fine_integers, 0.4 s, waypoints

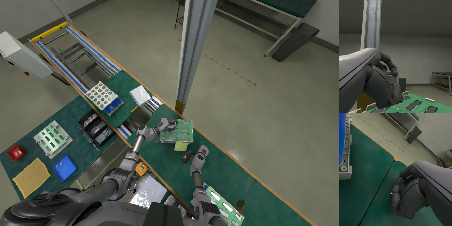R 324 -232 797, 0 0 -100, 85 -53 0, 0, tips 15 39 108, 21 50 109, 5 44 67, -11 40 59, -27 38 55. L 441 1 1022, 27 -86 -44, -70 13 -70, 7, tips 15 -31 109, 22 -62 110, 5 -44 74, -11 -40 66, -27 -37 60. Base. Camera 215 11 1829, 36 7 -93, 20 -98 0
32354,-23194,79738,27447,15247,-33,0,1525,3895,10784,2115,5040,10939,500,4372,6694,-1144,3999,5924,-2714,3763,5461,44083,114,102188,11915,-22058,15442,709,1548,-3056,10869,2221,-6173,10962,500,-4357,7397,-1129,-3989,6575,-2701,-3749,5962,0,0,0

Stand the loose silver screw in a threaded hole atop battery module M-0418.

32305,-23208,80378,27447,15250,-43,0,1623,4252,10634,2118,4593,10687,500,4475,6423,-1142,4096,5828,-2714,3865,5302,44062,123,102183,11916,-22058,15439,732,1521,-3033,10872,2246,-6177,10959,500,-4383,7345,-1143,-4035,6522,-2703,-3748,5971,-3,3,0
